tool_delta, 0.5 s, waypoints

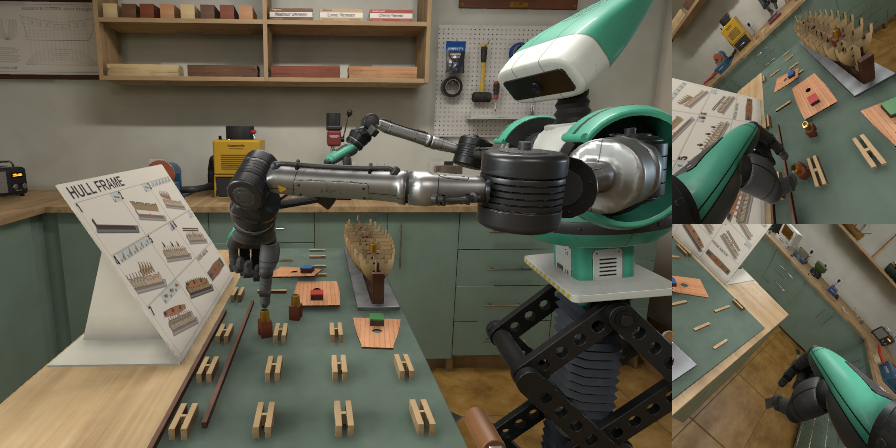R 6 162 1413, 0 100 0, -98 0 -21, 4, tips 15 33 124, 16 61 125, 6 44 74, -10 40 66, -21 39 60. L -113 254 701, -1 100 0, 19 0 -98, 13, tips 15 -27 124, 15 -66 126, 6 -44 74, -10 -40 66, -21 -40 59. Base. Camera 335, 0 19 98, 100 -1 0

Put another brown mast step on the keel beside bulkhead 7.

R500500500500500500499t500500500i500500500m500500500r500500499l500500500 L500497528500500500501t500499500i500500500m500500500r500500500l500500500 B500500500
